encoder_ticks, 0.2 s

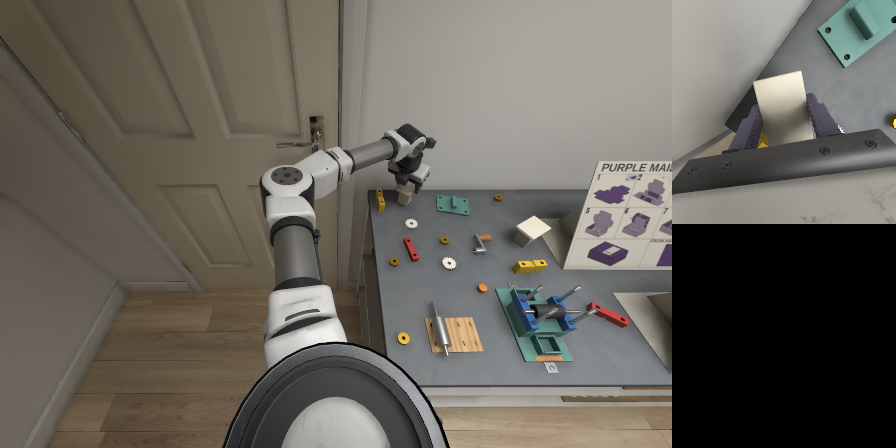R joints -19 86 96 72 98 61 -16, 900 -233 85, 30 -24 -92, -63 -78 0, 55. Torso joints 685. Base. Head 0 50. Camera 248 0 672, 64 0 -77, 0 -100 0
1830,3028,3142,2866,3161,2745,1866,55,685,0,0,2048,2049,2618

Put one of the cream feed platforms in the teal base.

1816,3060,3121,2905,3136,2785,1889,45,684,0,0,2048,2049,2617
